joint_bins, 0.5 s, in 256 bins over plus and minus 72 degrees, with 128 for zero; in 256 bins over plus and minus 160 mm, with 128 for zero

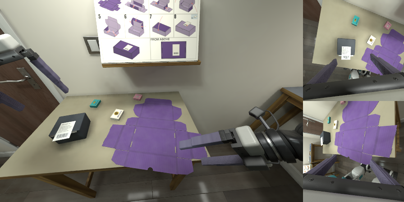R joints 81 79 -84 138 110 -48 51, 317 -109 107, 7 72 -69, 2 -70 -72, 128. L joints 13 110 11 108 120 -94 57, 360 412 251, 16 -13 -98, 56 -80 20, 128. Torso joints 340. Base. Camera 154 13 459, 75 12 -65, 15 -99 0

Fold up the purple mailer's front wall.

128 128 128 128 128 128 128 255 164 94 93 140 114 127 152 255 129 128 128 128
